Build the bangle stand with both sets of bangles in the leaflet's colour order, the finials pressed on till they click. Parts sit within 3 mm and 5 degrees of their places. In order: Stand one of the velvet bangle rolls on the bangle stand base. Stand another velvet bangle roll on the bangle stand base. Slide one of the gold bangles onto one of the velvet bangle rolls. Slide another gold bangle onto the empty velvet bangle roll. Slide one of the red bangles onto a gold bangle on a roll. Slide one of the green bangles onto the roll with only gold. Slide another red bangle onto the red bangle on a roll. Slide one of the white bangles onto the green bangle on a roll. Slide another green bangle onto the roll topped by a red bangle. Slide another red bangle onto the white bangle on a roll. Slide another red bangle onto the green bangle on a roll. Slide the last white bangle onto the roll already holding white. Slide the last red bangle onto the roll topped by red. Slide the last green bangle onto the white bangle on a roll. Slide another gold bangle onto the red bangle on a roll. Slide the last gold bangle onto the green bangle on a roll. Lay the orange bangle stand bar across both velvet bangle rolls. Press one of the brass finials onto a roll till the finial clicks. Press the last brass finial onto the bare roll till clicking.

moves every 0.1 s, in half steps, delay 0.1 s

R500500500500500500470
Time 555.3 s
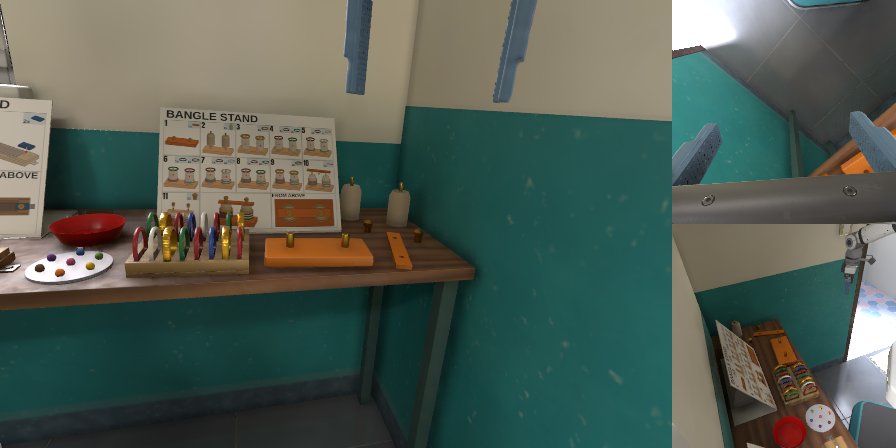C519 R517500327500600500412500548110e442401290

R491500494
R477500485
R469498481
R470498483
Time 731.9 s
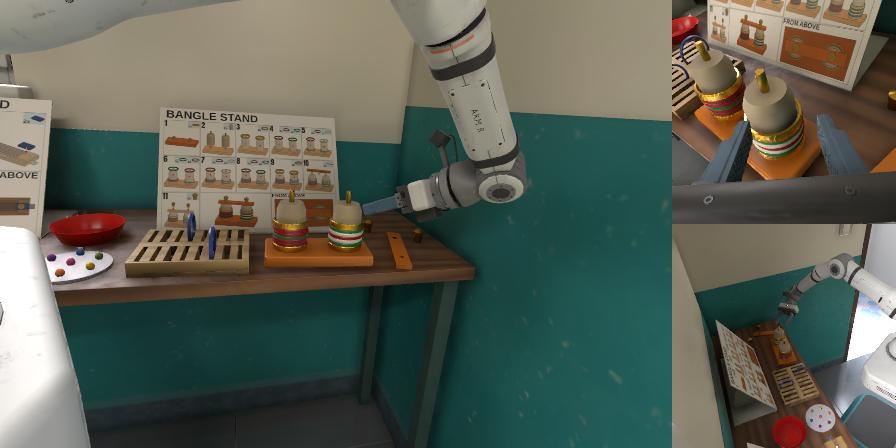C519 R522549418428545552561508579055e507464343

R522504521472522484500
R519508526472522484500
R516512530472522484500
R516514530472522484500
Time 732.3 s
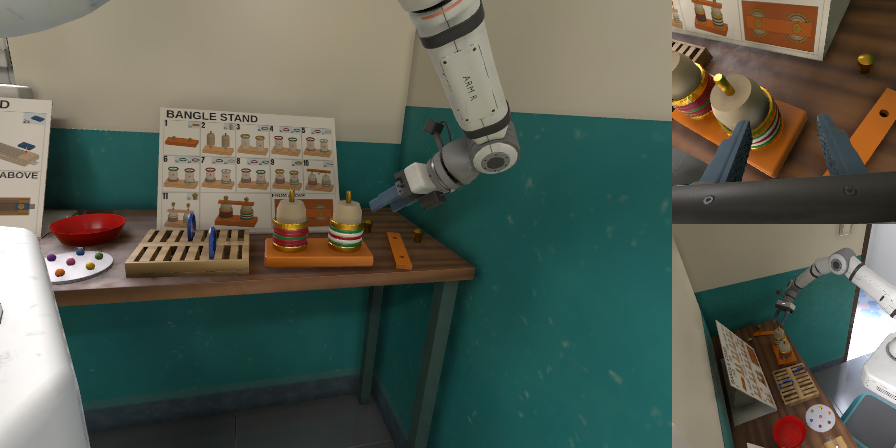C519 R527550422442564551575515565055e503457344

R517514528472522484500
R517512528472522484500
R516512527472522484500
R515512529472524484500
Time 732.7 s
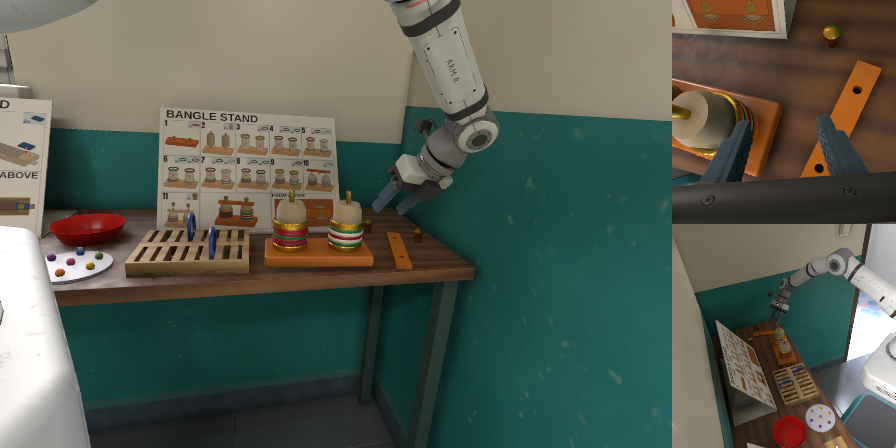C519 R530553429458579544586518548055e498456349

R515512529472522484500
R516512527473522482500
R517512525473522482500
R517510525472522484500
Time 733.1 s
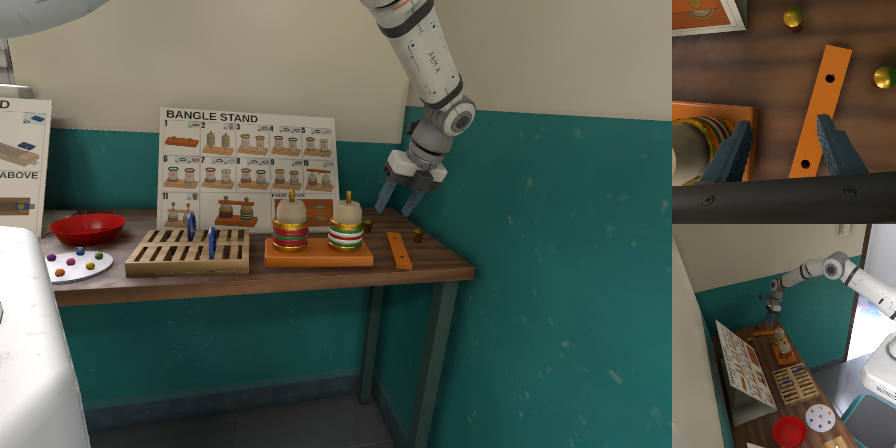C519 R534555435475591532594515529055e494458354

R517510525472524484500
R514512526472524484500
R514510526474522485500
R514508523475520486500
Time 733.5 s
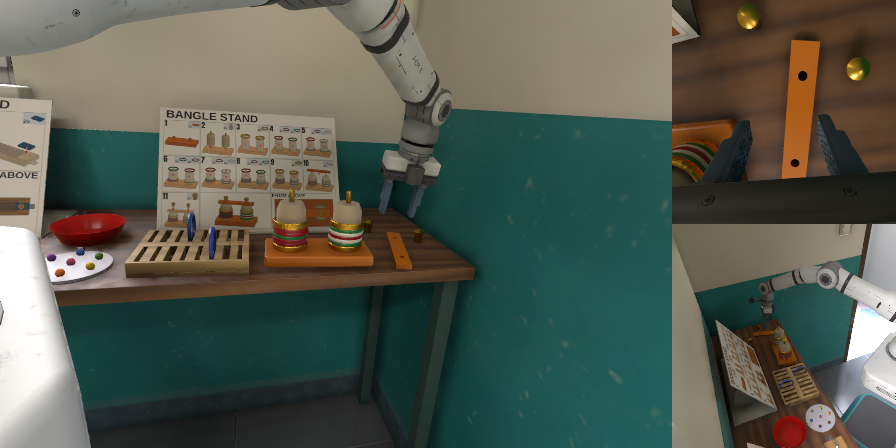C519 R537558440490598515599508510055e490467362

R511506517480514490500
R507504512487510491500
R504502505493506496500
hold
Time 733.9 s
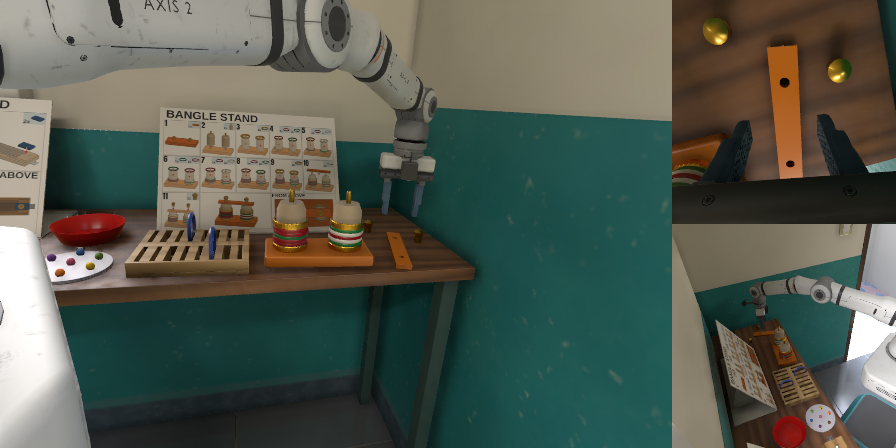C519 R540559444499600501600501498055e488483368

hold
hold
R498518492
R499540483
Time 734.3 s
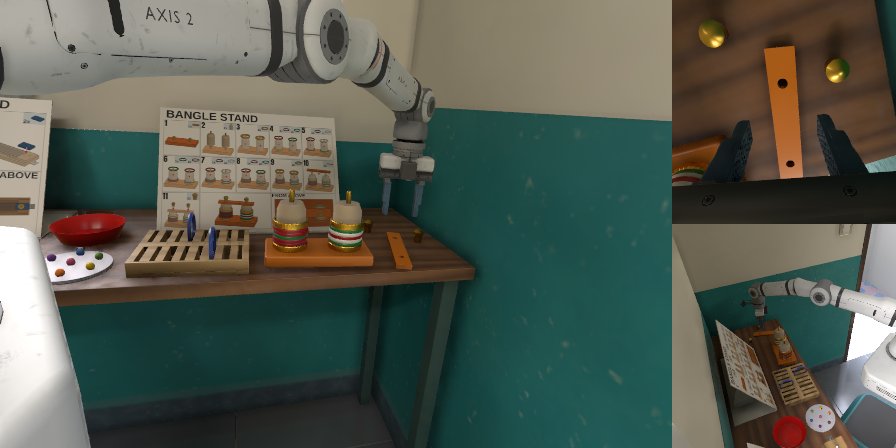C519 R540559444500600500600500497055e488485368

R499560476
R500568478
R500560486
R500544493
